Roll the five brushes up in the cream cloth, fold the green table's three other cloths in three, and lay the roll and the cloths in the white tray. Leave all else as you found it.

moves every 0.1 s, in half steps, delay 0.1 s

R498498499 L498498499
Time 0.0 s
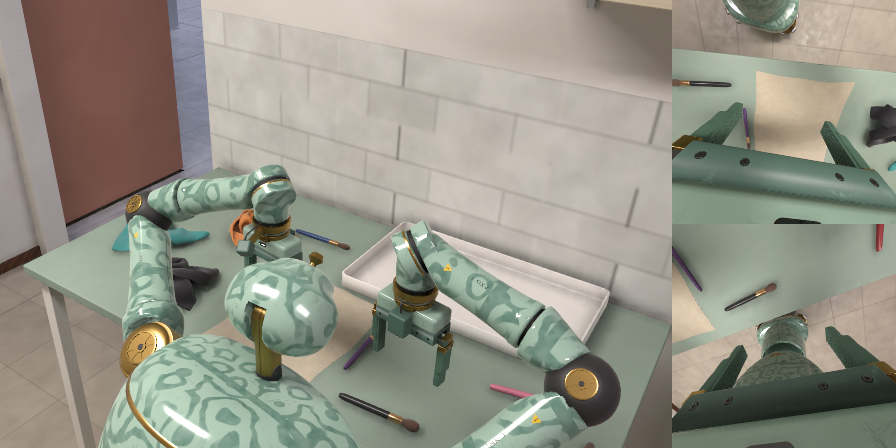C530 R533688464500600501573500432110e580652411 L475693519500600500427500568110e413665546

B501503499
B503512496
R499500502 B506525492
B509536488
L498502503 B512546485
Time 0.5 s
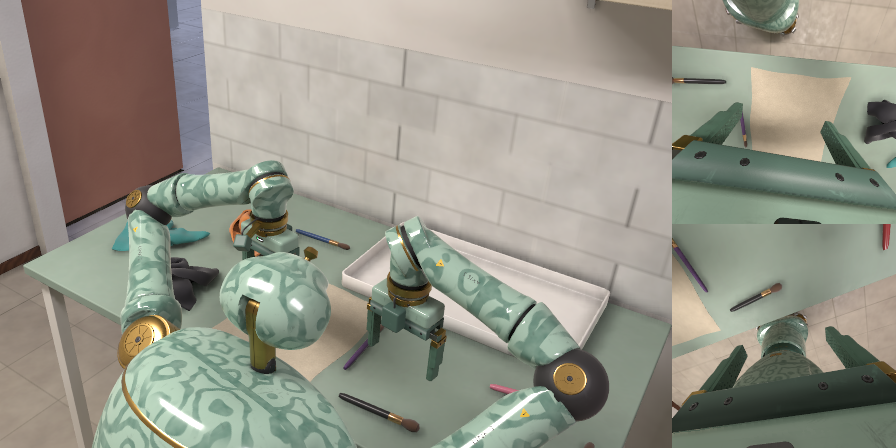C530 R529688469500600501572500431110e577652414 L473692524500600500428500569110e412665551

B514553483
B515558481
B516560480
B516560480
B516558481
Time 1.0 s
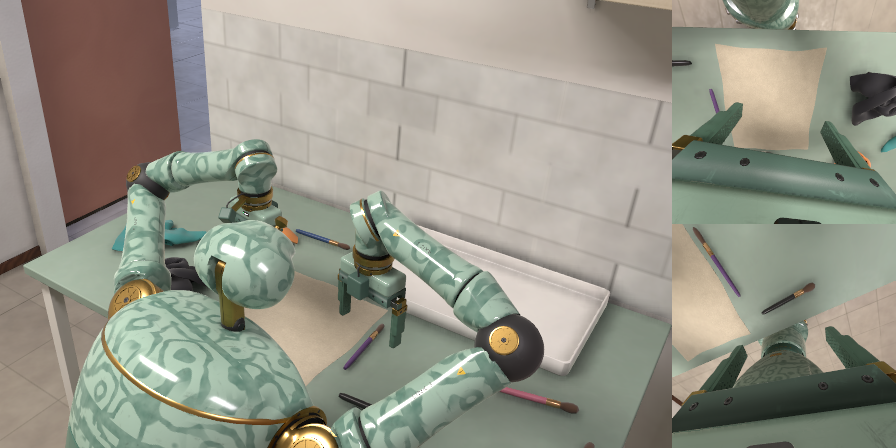C530 R517688490500600501567500426110e561652431 L465693549500600500433500574110e406665578

B514553483
B511544486
B509534489
B506524493
B503511497
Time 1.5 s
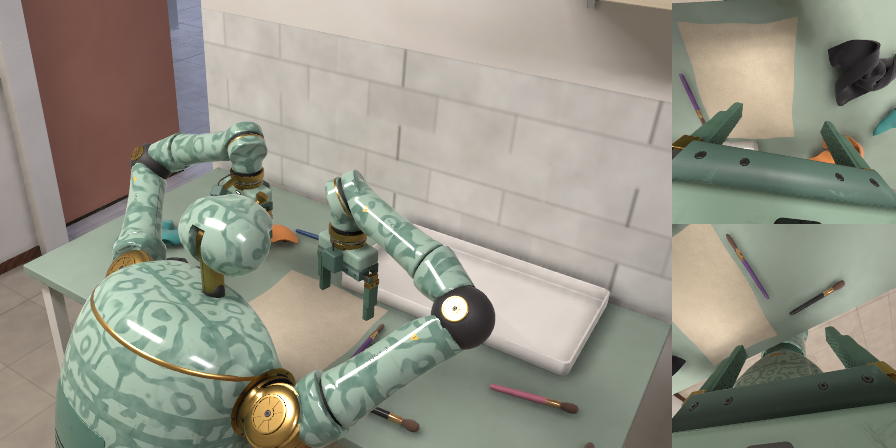C530 R509688507500600500563500422110e548652447 L460693570500600500437500578110e402665604

hold
hold
hold
hold
R504502495500508500500
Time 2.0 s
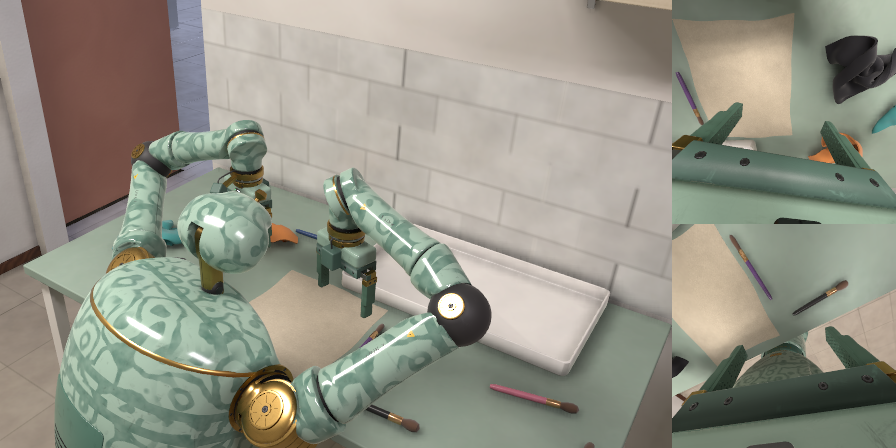C530 R508688509500600500563500422110e547652449 L459693571500600500437500578110e402665606

R508506489500518500493
R512510484500526500500
R514514481500530500491
R516516479500532500500
R516516479500534500495
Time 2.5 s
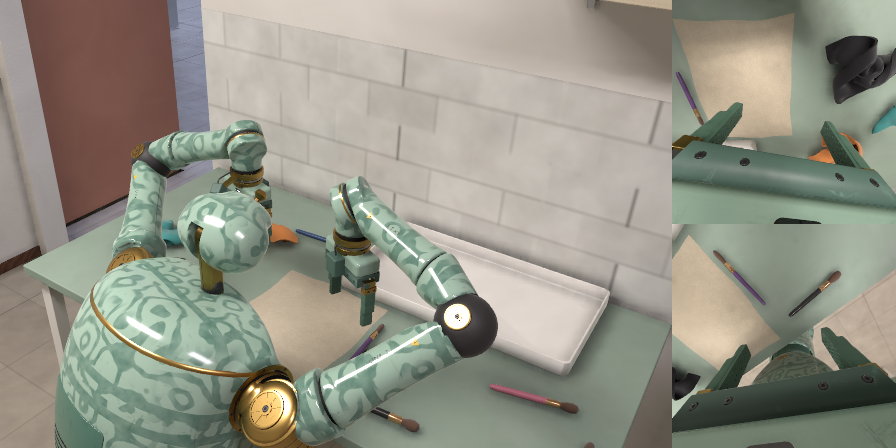C530 R511691505500600501545500411099e549654446 L459693571500600500437500578110e402665606

R516516479500534500500
R516518479498534499495
R514518481498534499500
R514520481500534500495
R514522481500534500500
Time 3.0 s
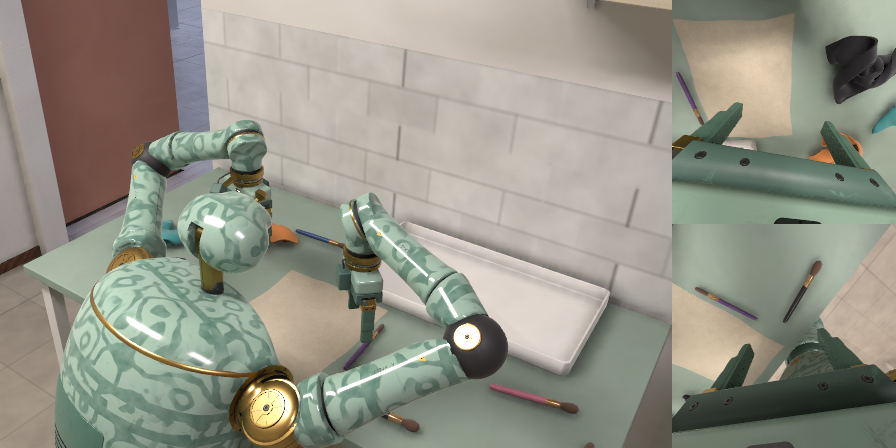C530 R516696500500600500514500401084e552658440 L459693571500600500437500578110e402665606

R514522481500534500494
R514524481500534500500
R516526479500534500493
R516530479500534500500
R514534481500534500492
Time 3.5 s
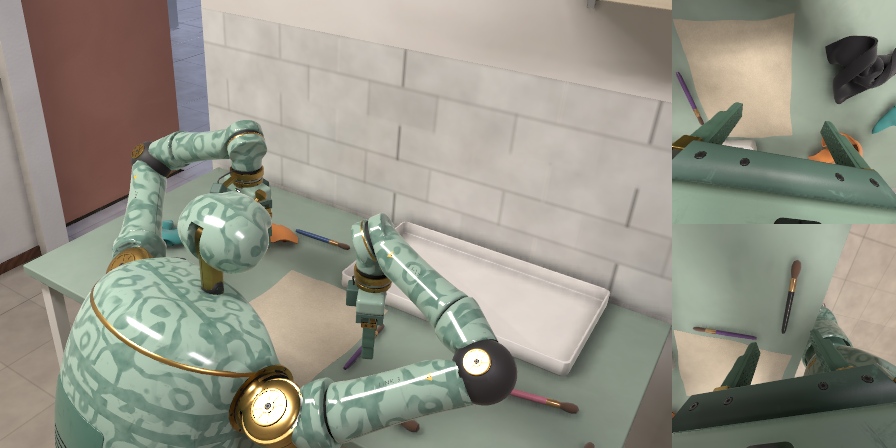C530 R520703495500600500481500402071e554664433 L460693571500600500437500578110e402665606

R514538481498532499500
R514540481498530499491
R513544482500528500500
R509546484500524500492
R507546488500518500500
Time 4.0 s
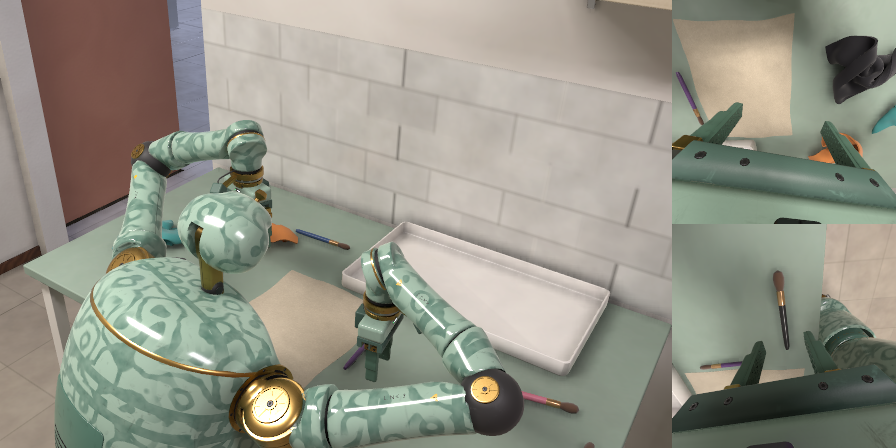C530 R525714490500600500454500411046e556672426 L460693571500600500437500578110e402665606

R504548491500514500494
R504548495500508500500
R502550497
R500552497
R498552499
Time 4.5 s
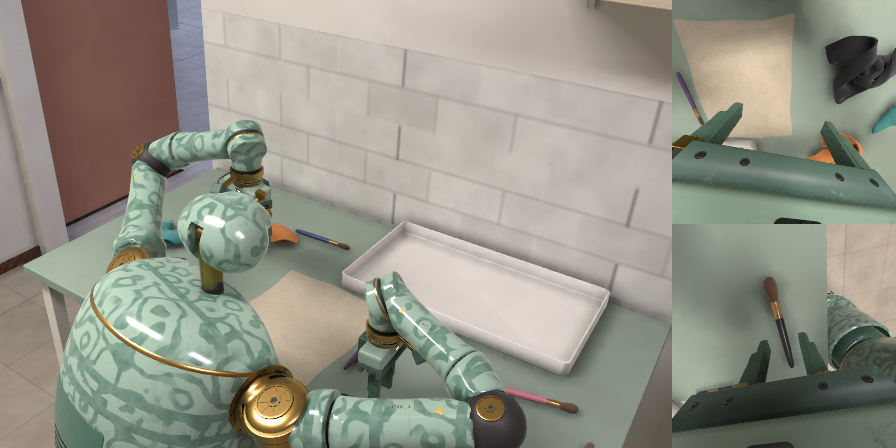C530 R526728488500600500446500416040e558680423 L460693571500600500437500578110e402665606

R498544499
R498530499
R498514499
R498504499
hold
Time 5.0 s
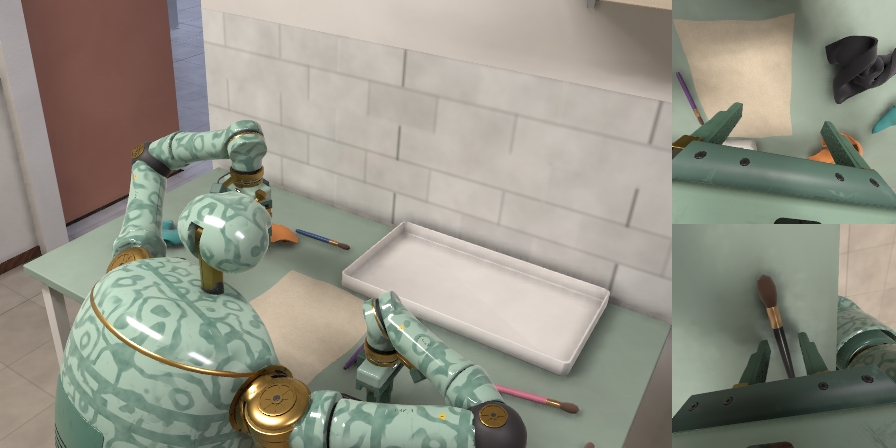C530 R526737488500600500446500416040e559685423 L460693571500600500437500578110e402665606

hold
hold
R500502500
R500506500
R500508500
R500508500
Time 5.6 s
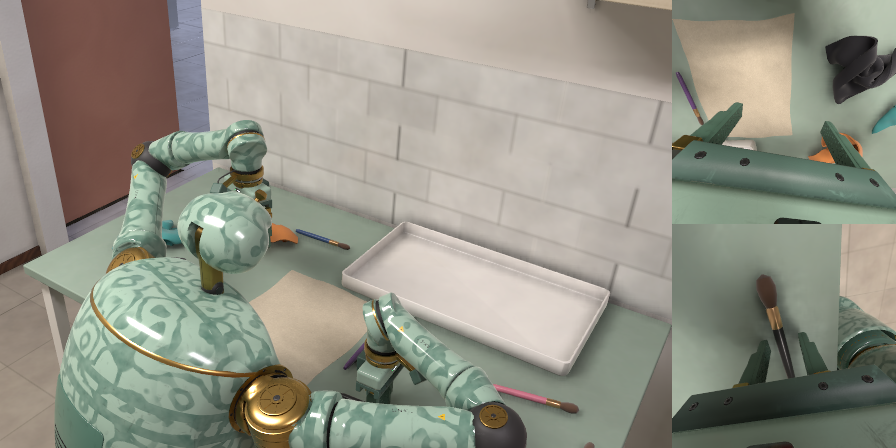C530 R526738488500600500446500416040e559685423 L460693571500600500437500578110e402665606

R498508499
R498508499
R498508499500502500500
R498508499
R500508500
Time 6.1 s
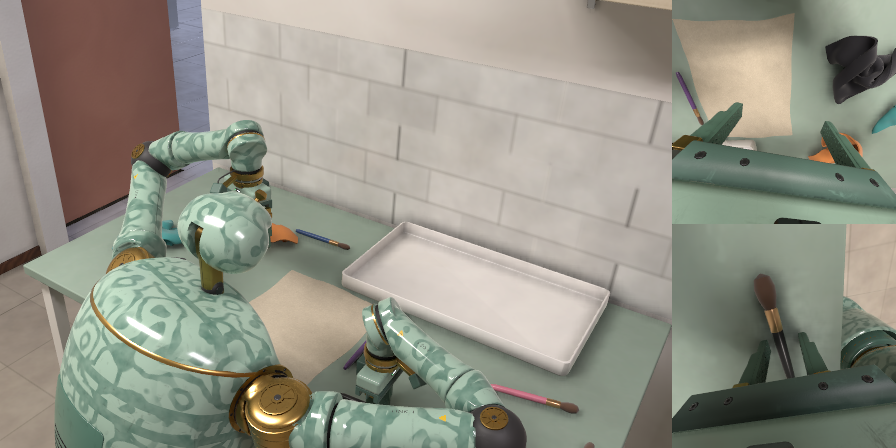C530 R526741488500600500446500416040e559687423 L460693571500600500437500578110e402665606

R500508500
R500498500
hold
hold
hold
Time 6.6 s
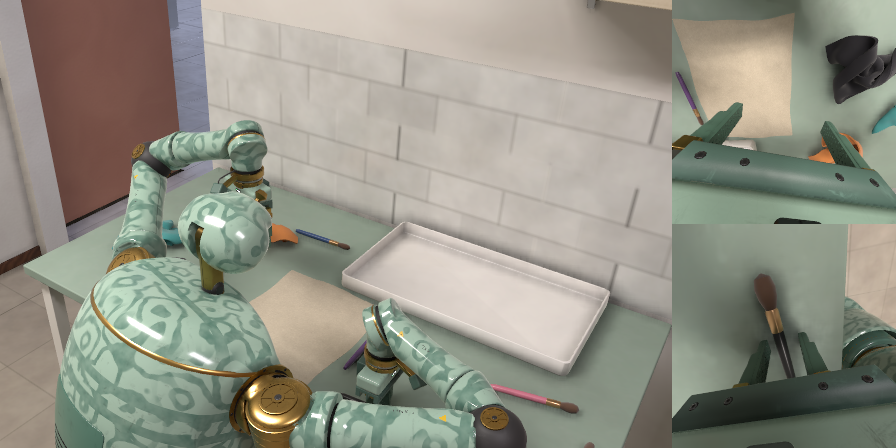C530 R526741488500600500446500416040e559687423 L460693571500600500437500578110e402665606

R498500499
hold
R498498499
R498496499
R500494500500500500496
R500496500
R498498499500500500496
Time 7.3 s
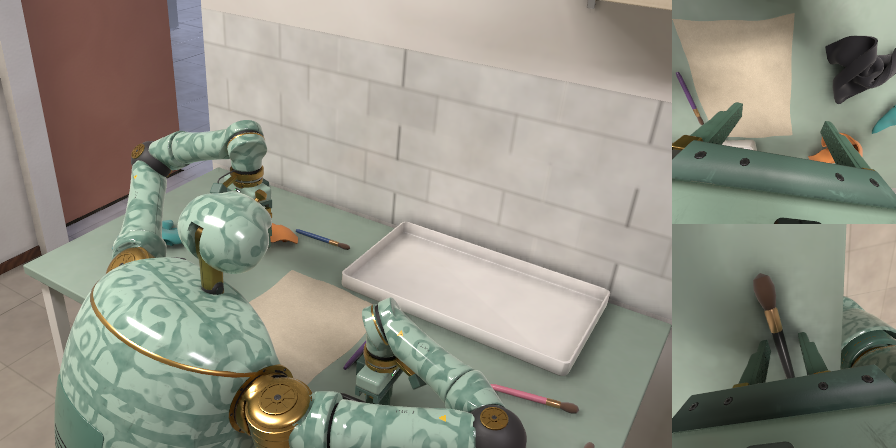C530 R526741488500600500446500416036e559687423 L459693571500600500437500578110e402665606

R498500499
R498500499500500500496
hold
R500498500500500500496
hold
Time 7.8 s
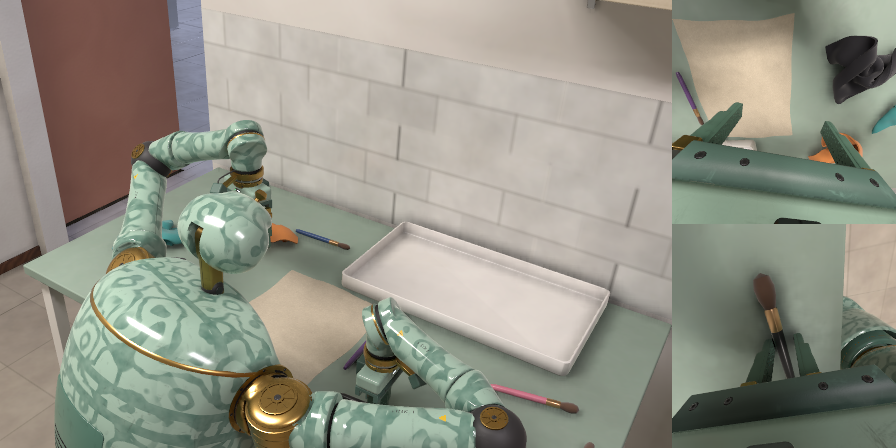C530 R526741488500600500446500416028e559687423 L460693571500600500437500578110e402665606

R498498499500500500496
R498500499
R500500500501500498496
hold
R498498499500500500496
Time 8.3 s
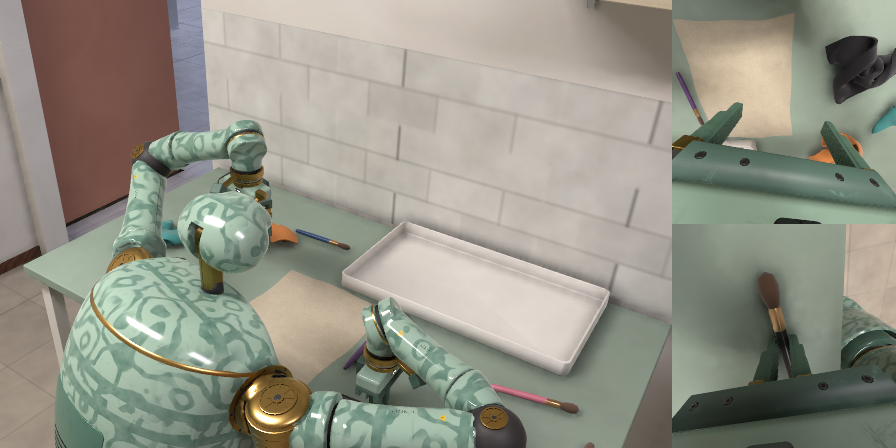C530 R526741488500600500446500416016e559687423 L459693571500600500437500578110e402665606

hold
R500498500500500500496
hold
R498500499
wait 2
R500488500 L497500508500492500500
R499476502 L492500517500484500500
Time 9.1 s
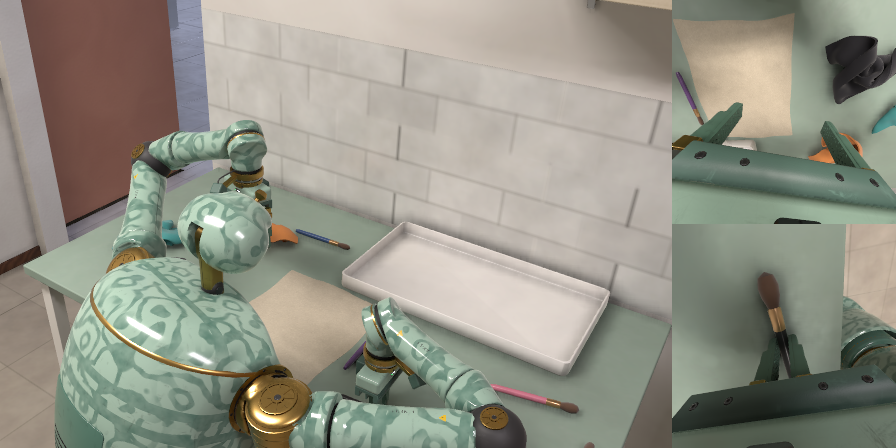C530 R526740488500600500446500416014e559687423 L459693571500600500437500577110e402665606

R495464504 L490502527500476500500
R492458507 L488504533500468500500
R490460507 L488504539500466500500
R487464510 L490504540500466500500
R484476515 L493504542500466500500
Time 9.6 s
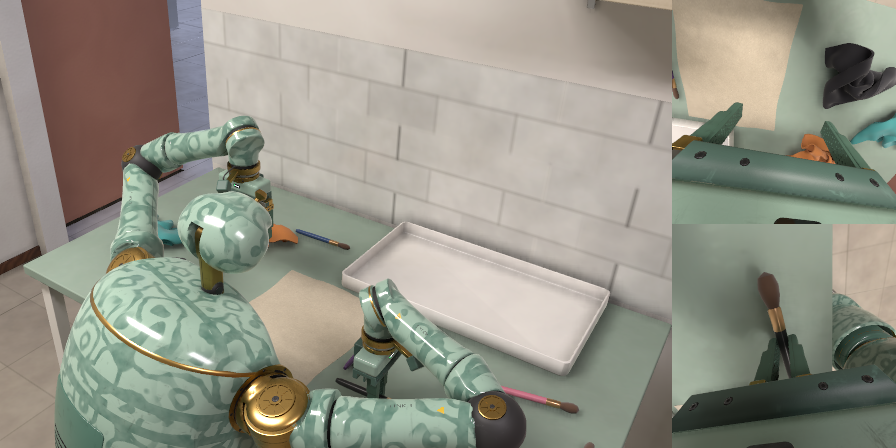C530 R524730490500600500446500416014e559681426 L457694581500600500417500555110e395668607

R476486522 L495504546502466501500
R464494535 L497506550502468501500
R450498550 L499508552500470500500
R443500560500502500500 L500508550501472498500
R438500563 L501508548501476498500
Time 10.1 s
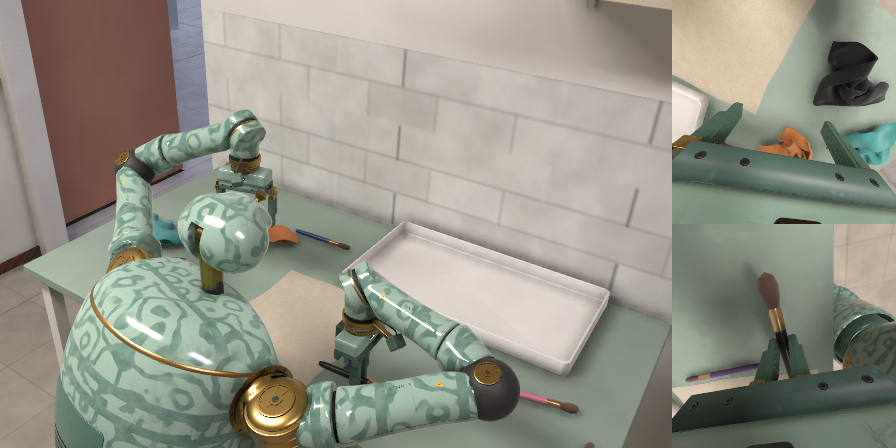C530 R514728499500600499445500416014e560679440 L456695593500600499405500530110e392670607

R437500565502502501500 L503506542502478501500
R437498565 L503506540502480501500
R439498565502504501500 L504506538501480498500
R437500565 L506506539501480498500
R437500565503502500500 L506506539500480500500
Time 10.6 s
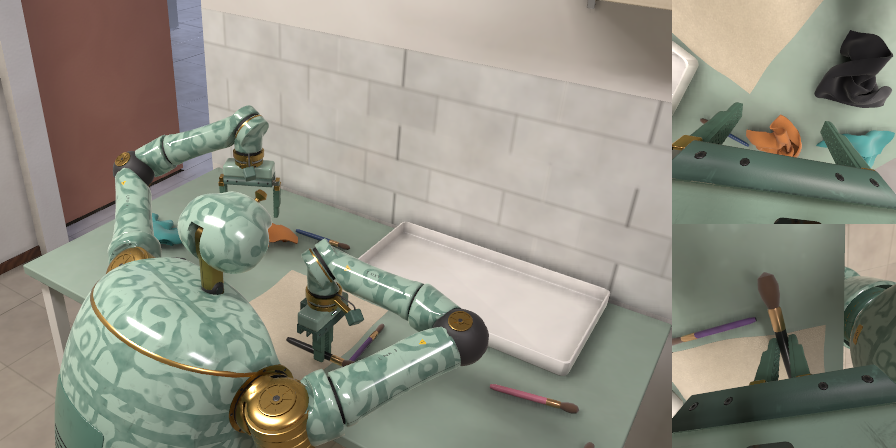C530 R497728517500600499443499418014e554678468 L458697605500600500401500510110e391672607

R438500566503502500500 L506504539500478500500
R438500566502502501500 L506504539503476500500
R439500562502502501500 L507504538503472500500
R449502552 L508502536500468500500
R461504538 L506500532500468500500
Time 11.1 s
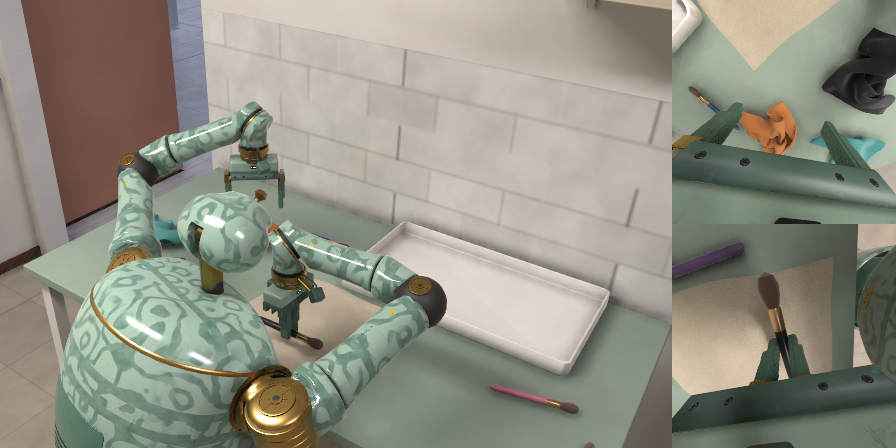C530 R480729534500600499442499419014e540677490 L460699616500600500401500486110e392672608

R472512527 L505500526502468501500
R481522518 L506500522503466500500
R486532512 L506498519501466498500
R488536506 L504498515500468500500
R490530503 L501498508500476500500
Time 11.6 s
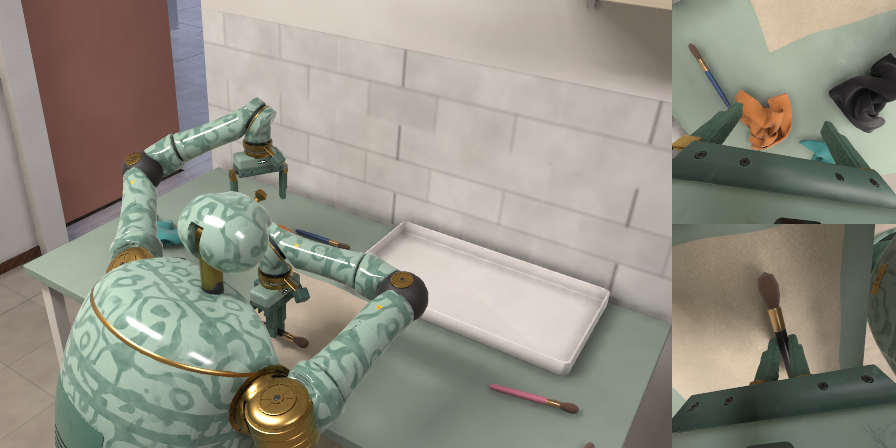C530 R474735540500600500442500419014e534679498 L461699623500600500410500456110e395673608

R496522499 L502498504500482500500
R498510499
hold
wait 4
L497498498
hold
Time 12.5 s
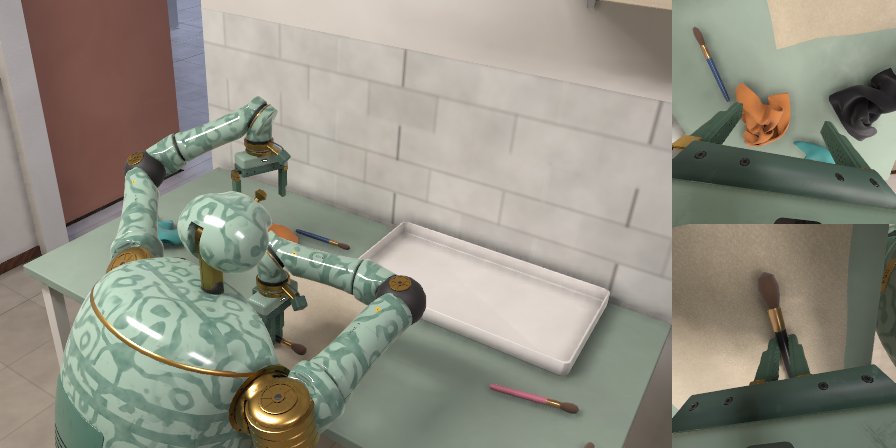C530 R473739540500600500442500419014e533683499 L462699624500600500415500447110e396673608

hold
L501498498
hold
hold
R498500499
R498502499
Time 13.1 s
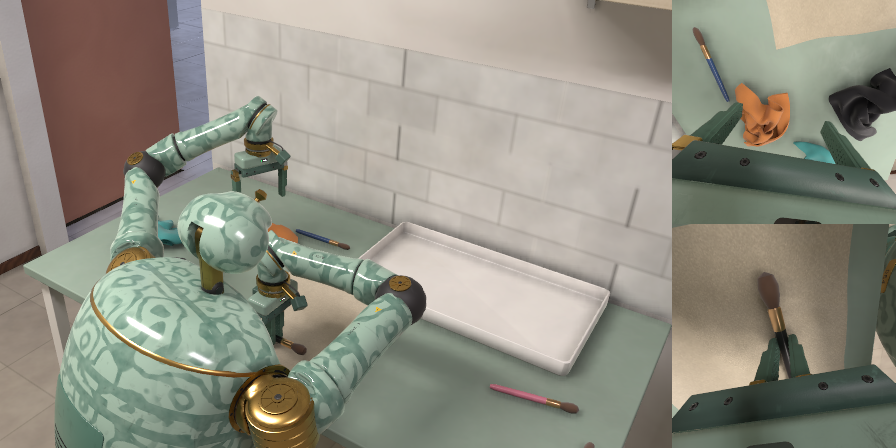C530 R473739540500600500442500419014e533683499 L462699624500600500415500447110e396673608

R500504497
R500504497
R500504500
R500504500
R498504499
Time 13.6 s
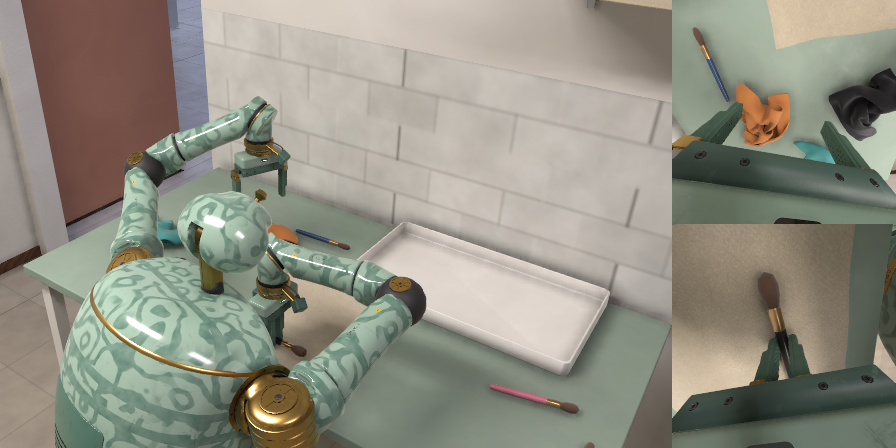C530 R473740540500600500442500419014e533683499 L462699624500600500415500447110e396673608

hold
R498502499
hold
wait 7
R500500500500500500509
hold
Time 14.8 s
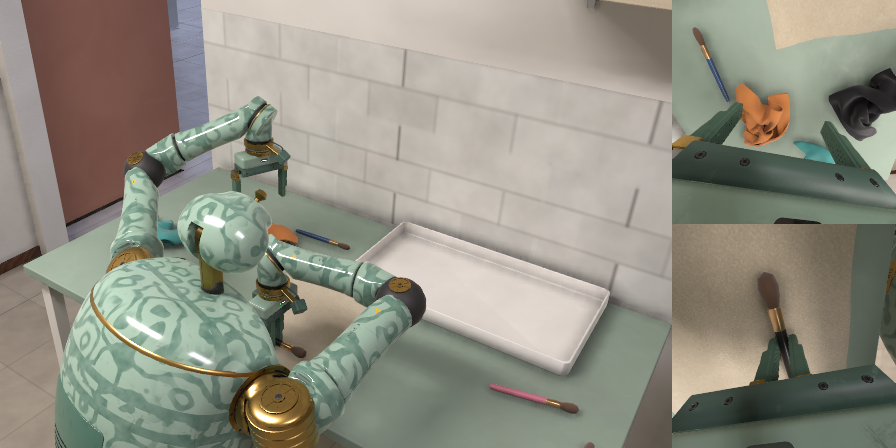C530 R473741540500600500442500419014e533684499 L462699624500600500415500447110e396673608

R500500497500500500512
hold
hold
R500498500
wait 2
R498494499 L498498499500498500500
R501478498 L498498499500492500500
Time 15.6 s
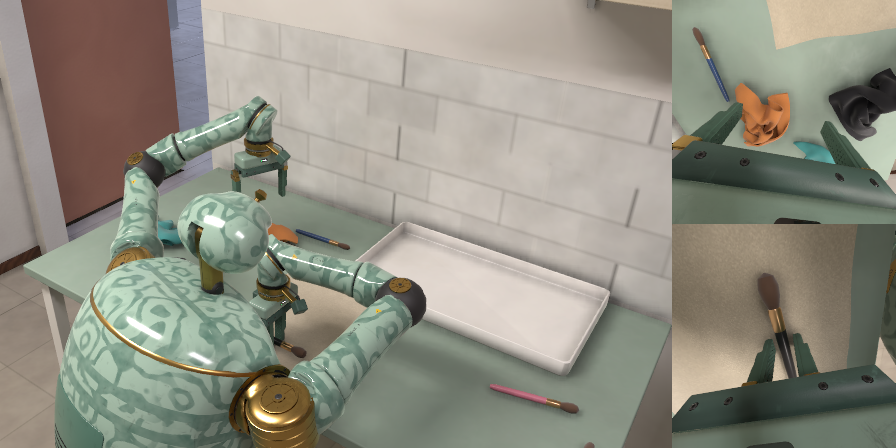C530 R473741540500600500442500419026e533684499 L462699624500600500415500447110e396673608

R505458496500500500503 L498498499500484500500
R513448492 L500498500500474500500
R521450488 L500500500502466501500e497496498
R535468484 L501500498502464501500
R550486480 L503498500500464500500
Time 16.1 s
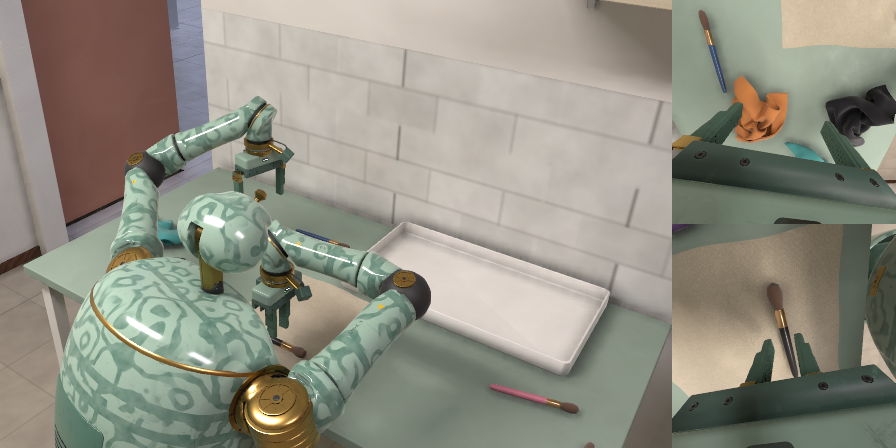C530 R476731539500600500442500419029e535677496 L462699624500600500427500432110e396672608

R566494475500498500500 L506500502500464500500
R576496472500496500503 L508500503500464500500
R581496468498496499500 L509500504501466498500
R584496468498496499500 L509500504502470501500e510498500
R587498470500496500500 L509502504502472501500e508494499
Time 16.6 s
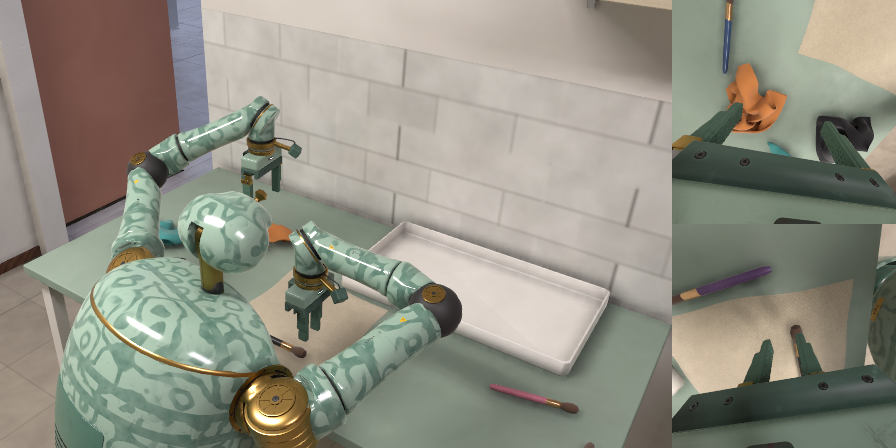C530 R494728532500600500443500418032e547676481 L464699625500600500454500411110e398673609

R587498470500496500500 L510500503500472500500
R586496472498494499500 L509500504500474500500
R586498472 L508500506500474500500
R586498472501496498500 L511500506501476498500
R587498470501496498503 L511500506501476498500
